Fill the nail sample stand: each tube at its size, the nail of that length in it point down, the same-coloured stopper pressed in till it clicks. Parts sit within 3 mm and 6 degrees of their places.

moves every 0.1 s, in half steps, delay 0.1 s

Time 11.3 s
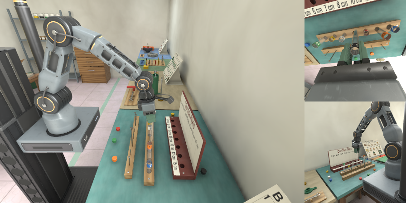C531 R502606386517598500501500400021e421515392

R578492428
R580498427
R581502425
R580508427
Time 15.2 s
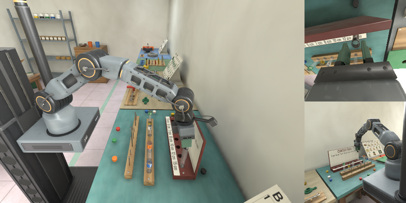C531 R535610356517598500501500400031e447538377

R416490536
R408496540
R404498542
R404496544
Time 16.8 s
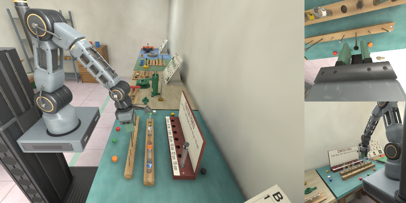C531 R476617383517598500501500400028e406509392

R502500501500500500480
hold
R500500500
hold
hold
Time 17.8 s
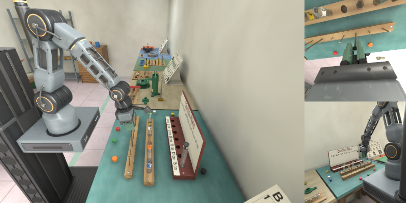C531 R476617383517598500501500400011e406509392

R500468500
R505454498
R514448493
R537448483
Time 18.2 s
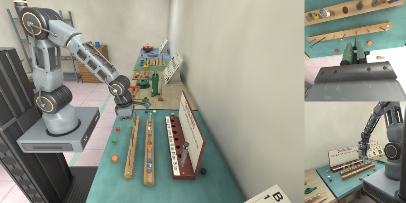C531 R476609382518598500501500400011e402508393

R562448472
R579450466
R585450462
R586450460500500500500
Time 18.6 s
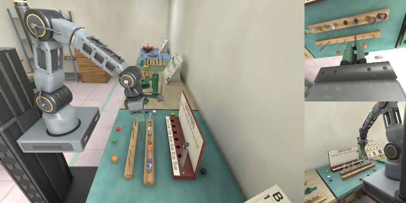C531 R490598376517599500501500400011e407509391

R586450460
R586450460
R585448462
R586448460
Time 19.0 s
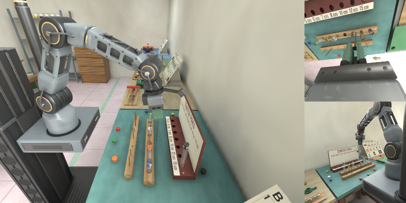C531 R509587368516599501501501400011e420514387

R586448460
R585452462
R582458465
R566472471
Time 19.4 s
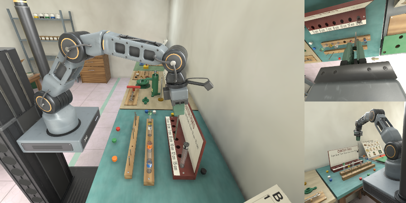C531 R527576359516599501501501400011e435525382

R548488479
R527498487
R510504496
R503502499
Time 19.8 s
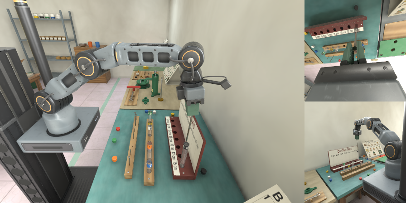C531 R536574356517599501501500400011e447538377

hold
hold
R500516500
R500534500
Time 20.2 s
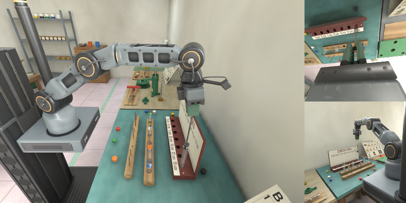C531 R536575355517599500501500400011e447539377

R500556500
R498574499
R498584499
R498586499499500497500
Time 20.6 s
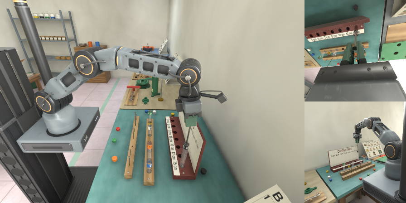C531 R536588355517599500501500400011e446537378

R497586501
R497582501
R499566502
R500546500
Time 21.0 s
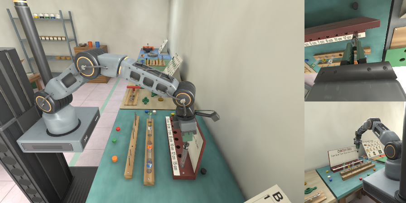C531 R536607355518598500501500400011e447538377

R500522500
hold
hold
hold
R500498500500500500510
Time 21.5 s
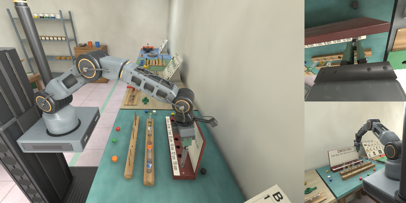C531 R536611355518598500501500400011e448540377

R500498500500500500507
hold
R500500500
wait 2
R493496501500500500516
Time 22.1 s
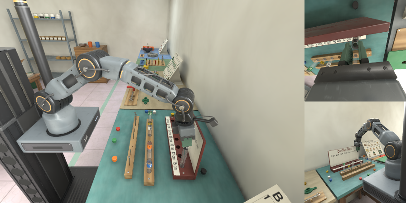C531 R536611355518598500501500400018e448540377

R484488502
R465486507
R439490511
R423496513
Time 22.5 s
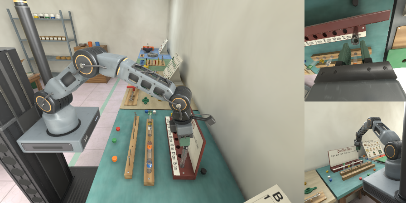C531 R532609356518598500501500400033e445535378

R423500513
R430506512501500503500
R437512511
R437518511
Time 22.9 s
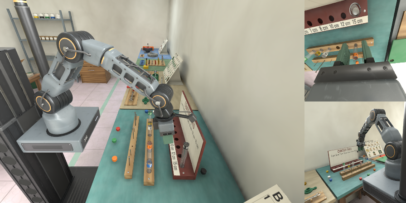C531 R516609359518598500501500400034e433524380

R429526514
R434532512
R454538507
R477542503
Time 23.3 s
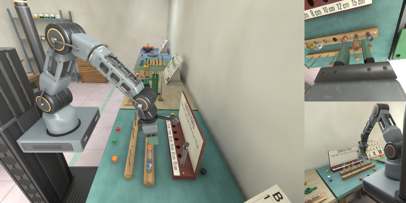C531 R501614362518598500501500400034e426518382

R493544501
R499536502
R500520500
R500506500
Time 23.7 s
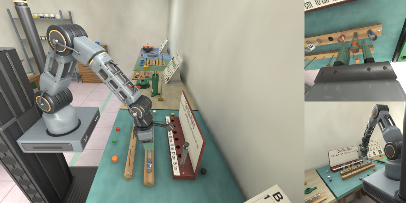C531 R498623362517598500501500400034e428520381

hold
hold
R500500500500500500483
hold
hold
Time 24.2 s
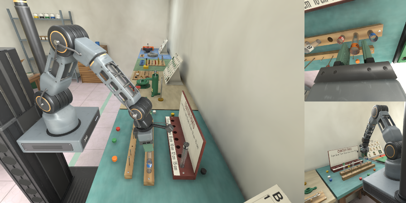C531 R498624362518598500501500400034e428520381

hold
hold
hold
R500492500
R500476500
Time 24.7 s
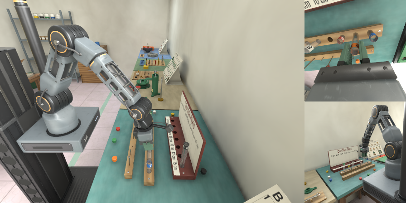C531 R498624362518598500501500400022e428520381

R504462500
R508454501
R526458506
R554468512
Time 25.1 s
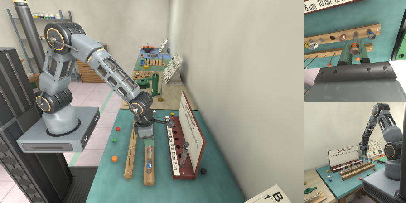C531 R499617362518598500501500400022e425518382

R573482513
R576490514
R570496514500500500500
R562500513
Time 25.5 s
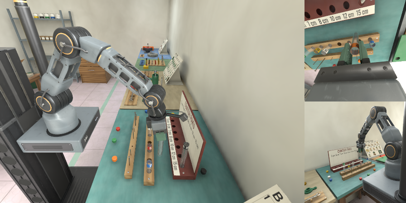C531 R513612365517599500501500400021e432523383

R564504512
R578508515
R576516514
R554526510
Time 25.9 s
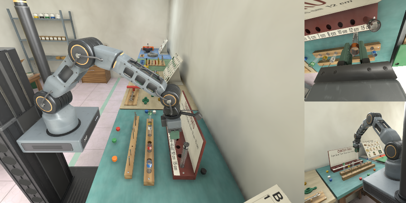C531 R528613368517599500501500400021e443532383

R528522505
R512514503
hold
hold
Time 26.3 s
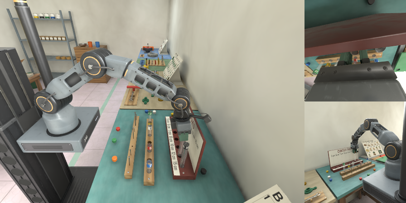C531 R536617369517599500501500400021e449539383

hold
R500502500
R502506501
R502510501
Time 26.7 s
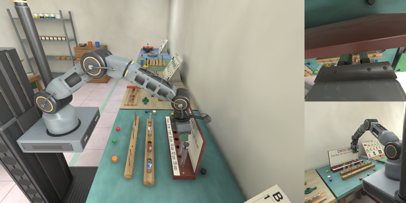C531 R536618369517599500501500400021e449539383

R502510501
R500510500
R500510500
R500512500
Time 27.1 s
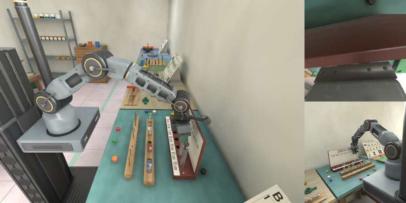C531 R536620370517599500501500400021e450541383

R500512500
R500512500
R498510499
R498510499
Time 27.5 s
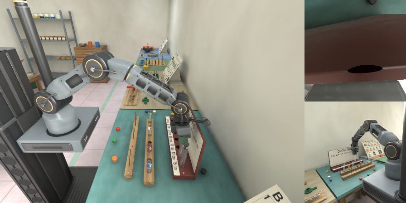C531 R536622370517599500501500400021e451541383

R500510500
R500506500
hold
hold
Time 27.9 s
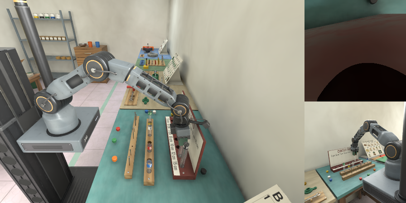C531 R536624370517599500501500400021e451542383

R500500500500500500510
hold
hold
hold
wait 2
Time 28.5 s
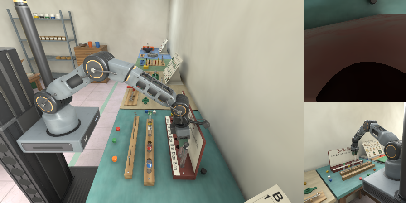C531 R536624370517599500501500400031e451542383

R500492500
R500476500
R497464503500500500495
R490464509
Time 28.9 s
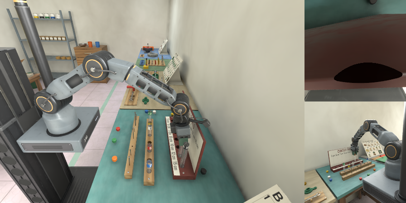C531 R536622370517599500501500400031e450541383

R476470520
R453478541
R432486560
R421494571
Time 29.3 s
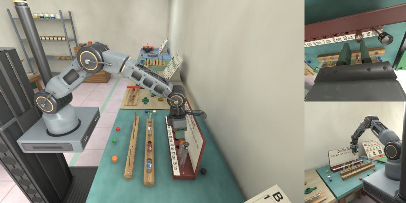C531 R531615374517598500501500400026e445533386

R418498572
R418498572
R418498572
R420496573
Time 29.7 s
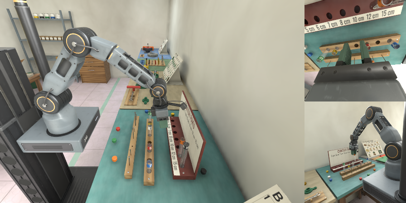C531 R513614390518598500501500400026e432521393

R420494573
R420498573
R422504574
R422512574
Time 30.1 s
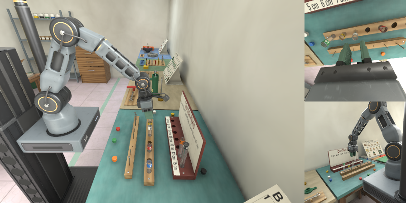C531 R495614406518598500501500400026e419514398

R425518571
R432524565
R449530550
R471536529
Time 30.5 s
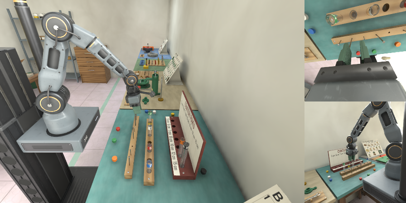C531 R479617421518598500501500400026e411511402

R489536511
R498522504
R500508500
hold
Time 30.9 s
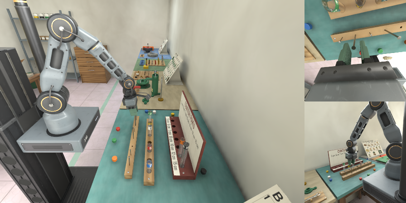C531 R475624425517599500501500400026e413512405

hold
hold
R500500500500500500481
hold
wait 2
